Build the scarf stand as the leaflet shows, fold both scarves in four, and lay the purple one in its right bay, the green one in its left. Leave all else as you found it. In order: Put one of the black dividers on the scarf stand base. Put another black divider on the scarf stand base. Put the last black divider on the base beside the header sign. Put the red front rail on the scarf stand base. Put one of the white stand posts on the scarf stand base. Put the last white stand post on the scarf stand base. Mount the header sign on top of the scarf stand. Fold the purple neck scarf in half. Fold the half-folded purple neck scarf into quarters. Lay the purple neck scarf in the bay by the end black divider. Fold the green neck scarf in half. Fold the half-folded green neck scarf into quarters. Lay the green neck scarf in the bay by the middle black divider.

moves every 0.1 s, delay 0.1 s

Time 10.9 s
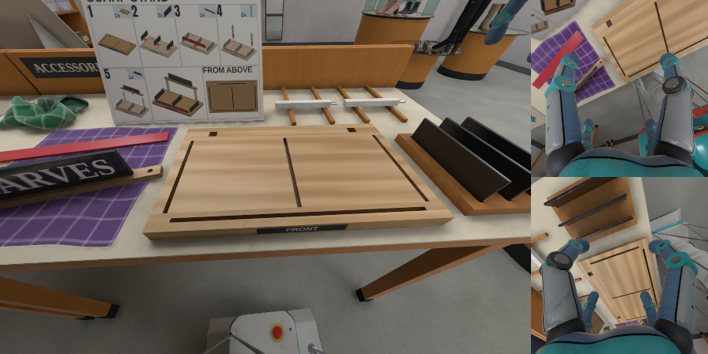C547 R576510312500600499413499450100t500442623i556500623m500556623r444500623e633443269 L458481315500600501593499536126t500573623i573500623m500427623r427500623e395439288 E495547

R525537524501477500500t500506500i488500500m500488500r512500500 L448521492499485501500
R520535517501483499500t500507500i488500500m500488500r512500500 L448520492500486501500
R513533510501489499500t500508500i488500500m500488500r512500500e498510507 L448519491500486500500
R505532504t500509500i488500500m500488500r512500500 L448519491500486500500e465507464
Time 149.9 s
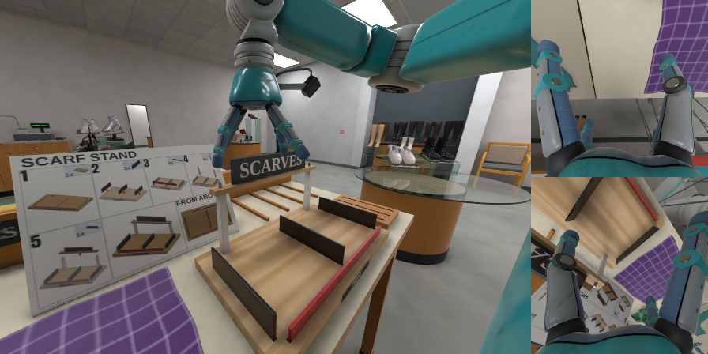C516 R493508328500600500426500432126t500427623i596500608m500573623r404500608e561467347 L385518232500600500506500600126t500572623i591500613m500428624r409500612e374479162 E458516

E516508
E544521
E579537
E610552
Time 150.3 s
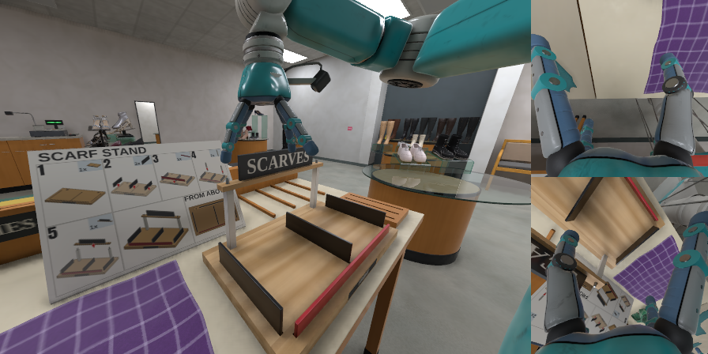C518 R499507328500600500422500437126t500427623i596500608m500573623r404500608e569466343 L385518240500600500512500599126t500573623i597500608m500428623r404500609e370479170 E462517

E631562
E639566
E633563
E613553
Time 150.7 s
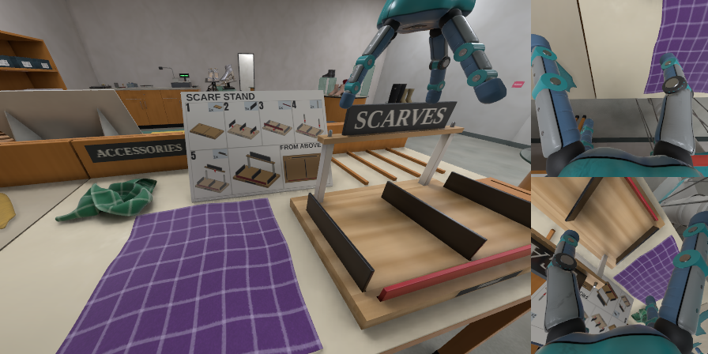C532 R547502316500600500401500483126t500427623i596500608m500573623r404500608e615462295 L404513295500600500559500580126t500573623i596500608m500428623r404500609e357474242 E491531

E581538
hold
hold
hold
